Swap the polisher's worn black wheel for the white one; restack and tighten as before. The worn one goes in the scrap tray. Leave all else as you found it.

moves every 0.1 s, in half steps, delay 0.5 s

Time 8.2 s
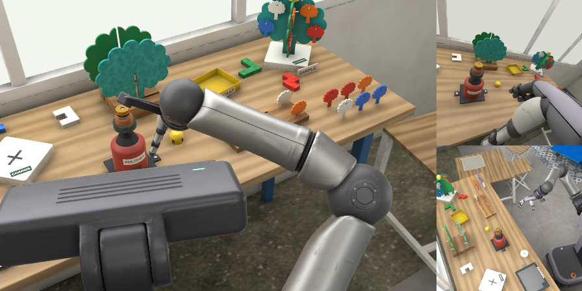C540 R472646434462592510525500597080t513490603i518589604m503590605r489590602e548626373

B536442536
B534445534
B532448532
B529452529
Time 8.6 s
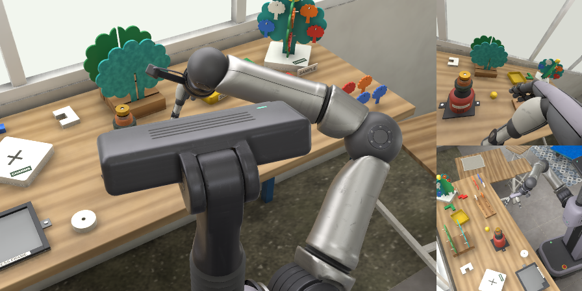C540 R477646456461592505514500599080t513490603i518589604m503590605r489590602e560626404

B526457527
B523462524
R498498496501500498500 B520467520
B516472516
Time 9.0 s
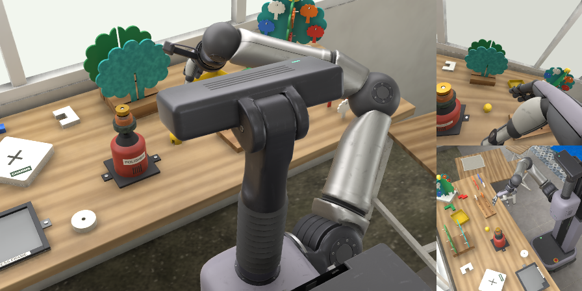C540 R480646476460592501503500600080t513490603i518589604m503590605r489590602e568626434

B512478513
B509485510
B506491506
hold
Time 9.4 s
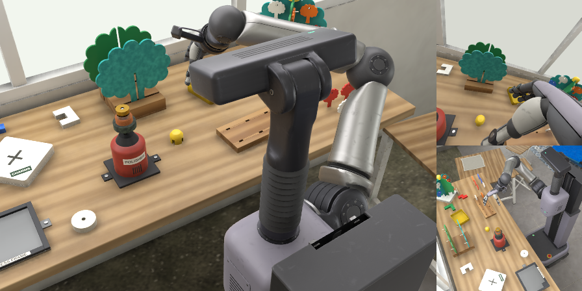C540 R480646491461592498496500600080t513490603i518589604m503590605r489590602e571626457

hold
hold
hold
hold
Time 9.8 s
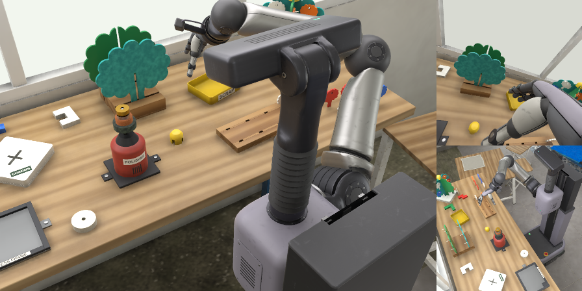C540 R480646499461592497492500600080t513490603i518589604m503590605r489590602e572626469

hold
hold
hold
hold
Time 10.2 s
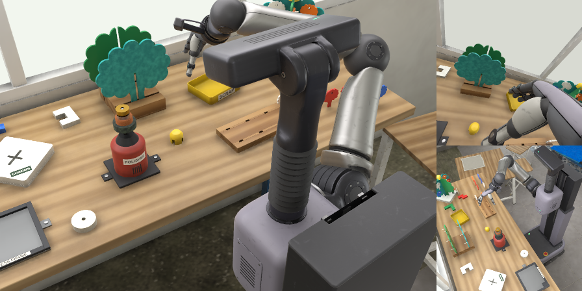C540 R480646498461592497492500600080t513490603i518589604m503590605r489590602e572626469

Ri501500500r500489501
Rm501500500r500467495
Ri502500500m502500500r501448474
Rr502455458
Rr502476458
Rr501494475
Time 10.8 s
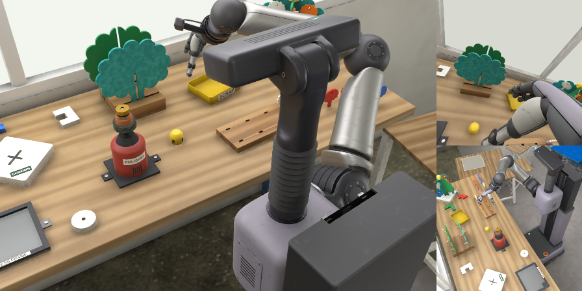C540 R480646498461592497492500600080t513490603i518589604m503590605r489590602e572626469

Rr500501491
Rt500501501i500497501m500498500r500500497
R481502489500494496500t500510501i500487501m500490500r500500499
R458504477505488489500t500512501i500486501m500488500
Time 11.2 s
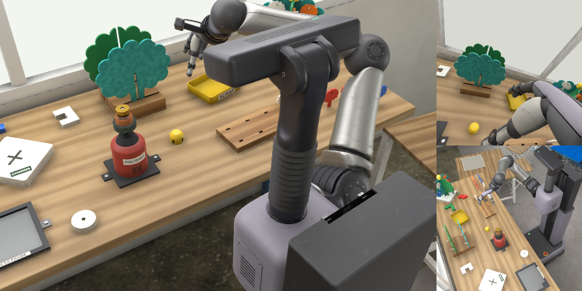C540 R480646498461592497492500600080t513490603i520589604m505590605r491535572e572626470

R430508462507478481500t500512501i500488500m500488500
R409510449508472475500i500490500m500488500
R399512443508468472500i500496500m500489500e395478487
R396514441509468470500t500503498i500496500m500495500e387484482
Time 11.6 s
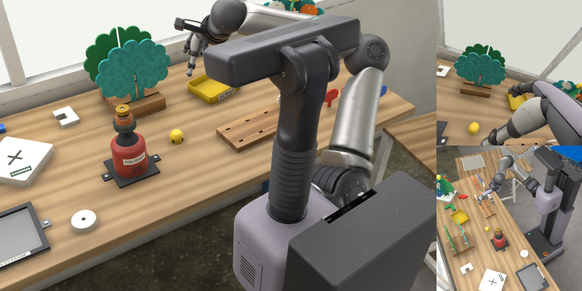C540 R480646498461592497492500600080t513490603i520588605m505589605r491534556e572626470

R394514440511468471500t500507499i500497500m500496500e383492477
R394514440511466471500t500506500i500495499m500496499r500500499
R402512442508468475500t500501500i500499500m500499500r500499500
R415510450506474478500t500505500i500498500m500498500r500499500
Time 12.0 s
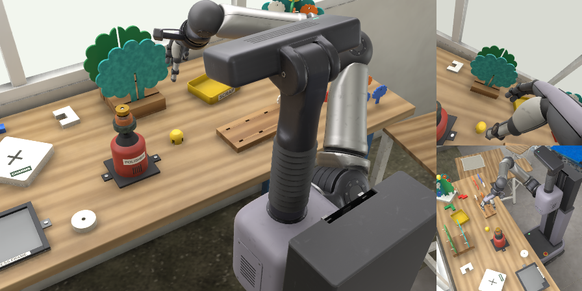C540 R467648491475597496477498597055t513504605i520570606m505572605r491534556e558621467

R444508466505482484500t501519497i500492499m500492498r500500498
Rt500501500i501500500m501500500r500501500
R493500493t500498500i500502500m500502500
Rr500500501
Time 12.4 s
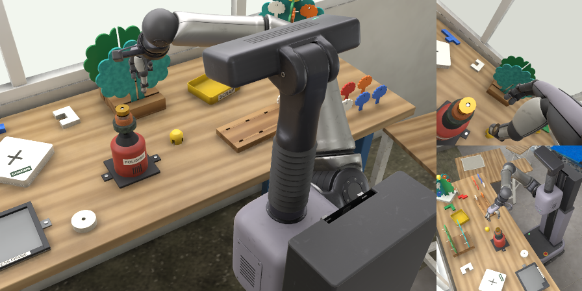C540 R451650482491600498460498591045t513509604i520567605m505567605r491534555e542620464

hold
R498500499t500499500m500500501
R500514500
R502536501m500499500e507510516
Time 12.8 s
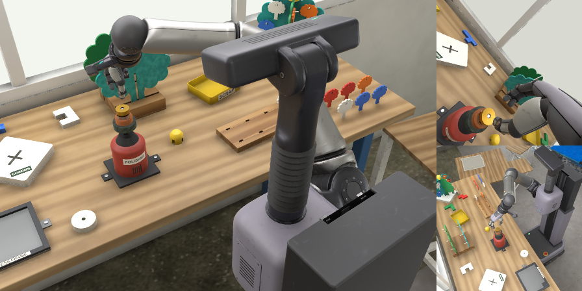C540 R442652477501600500450500587033t513517604i520564605m506564604r491534554e529621459

R503552502i500499500
R502558504t500501500
R501550503
R500540500
R501524498
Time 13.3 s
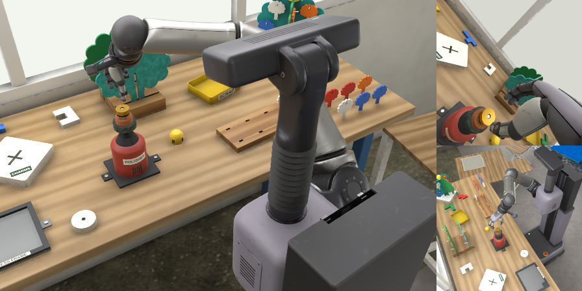C540 R442652477500600500450500587043t513511604i520567605m505567606r491534555e529621459

hold
hold
hold
Rt500502500i500498500m500499500
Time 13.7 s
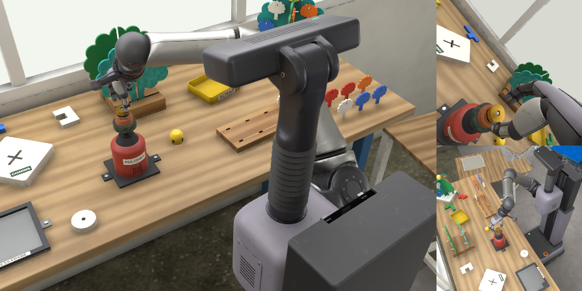C540 R442661478500600500450500587042t513512604i520566605m505566605r491534555e530623462

Rt500505500i500495500m500495500
hold
Rt500504500i500495500m500495500
Rt500499500i500495500m500495500
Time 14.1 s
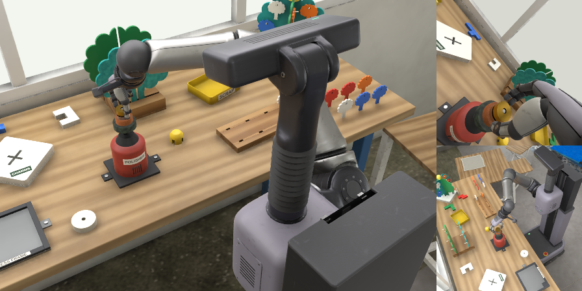C540 R442665478500600500450500587041t513512604i520566605m505566605r491534555e530623463

Ri500495500m500495500
Ri500495500m500495500
Ri500495500m500495500
Ri500495500m500495500
Ri500499500m500495500
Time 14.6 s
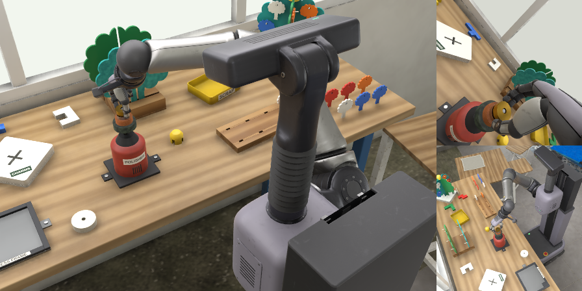C540 R442665478500600500450500587032t513516604i520561605m505561605r491534555e530623463

Rt500503500i500498500m500499500
Rt501516497i499493497m500494497r500500499
Rt502527492i498487495m499489494r500500497
Rt502523494i498488496m499490495
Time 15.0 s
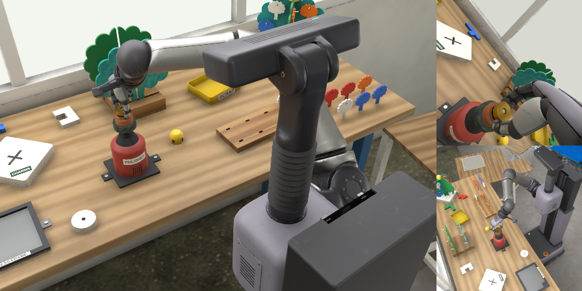C540 R442665478500600500450500587028t513514604i520555606m505555605r491534555e530623463

Rt502523494i498487496m499489495
R499498497500486500500t504524493i498486496m500488495r500500498
R501498498500466500500t504528491i498484495m500487494r500500498
R503498499500442500500t505529490i498484494m500486494r500500498e534522540
R500498500499426502500t502522494i498487496m500490496r500500498
R501498498499414502500t500524493i498485495m500490496r500501498
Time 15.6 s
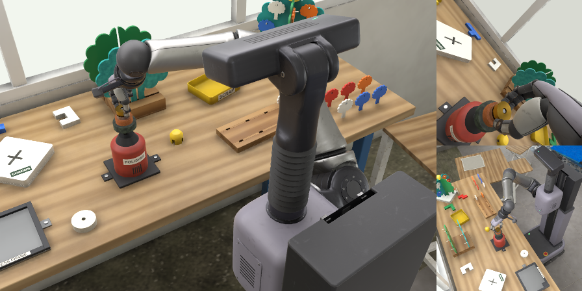C540 R442665478500600500450500587023t511518604i520554605m504553605r491534552e530623463

R499498497500408500500t497527491i498483494m500490495r500501498e529552553
R499498494502406501500t496530489i498481493m500490495r500501498
R498498492502406501500t494529489i498479492
R498498492500412500500t493529489r500501499
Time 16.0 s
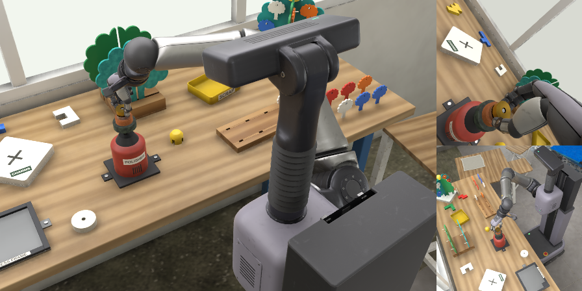C540 R442665478500600500432500574022t516518604i520554606m504551604r491534550e533625466

R500498493500420500500t492529489r500501499
R501498494500442500500
R502500497500468500500t500528489i497480492m500487494
hold
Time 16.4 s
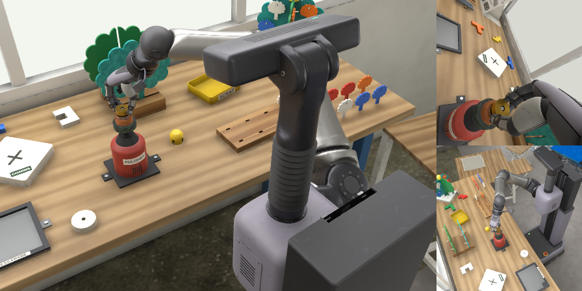C540 R442665479500600500404500529020t520520604i519556606m504549604r491535548e539633475

hold
hold
Rt503519495i499487496m501491496
Rt501505499i500497499m500498499
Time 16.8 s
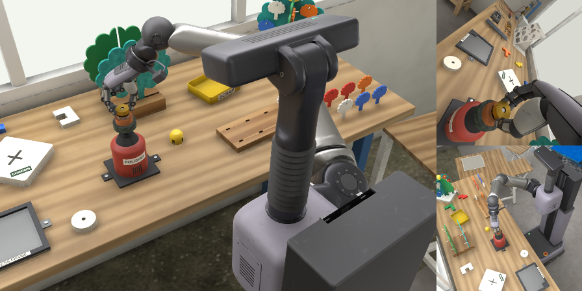C540 R442665477499600500401499484020t509520604i520555606m504552605r491536547e536641479

Rt500499500i500501500m500501500
Rt499498500i499502500m499502500
Rt499497500i499503500m500503500
Rt500495500i499505500m500506500r500500501
Rt502491500i500512499m501514500r500499504
Rt503494500m501512500r500498505
Ri501506499m501507500r500498506
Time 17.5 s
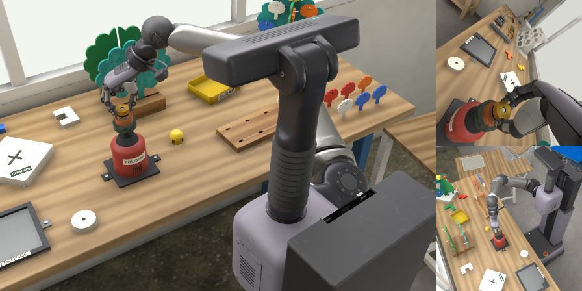C540 R442665477499600500401499483024t510519604i520557606m503554605r491536547e536641479

Ri501501500m501502500
R494498499m501500500r500500503
R475500503i500499500r500500502e471510494
R455502508
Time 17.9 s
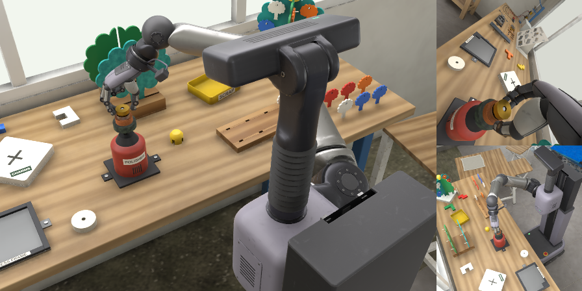C540 R442665478500600500401500483034t510514604i519562606m503560605r491536548e536641479

R453504508
R458500503t501501500
R466500494t501506500
R471500482t502508501
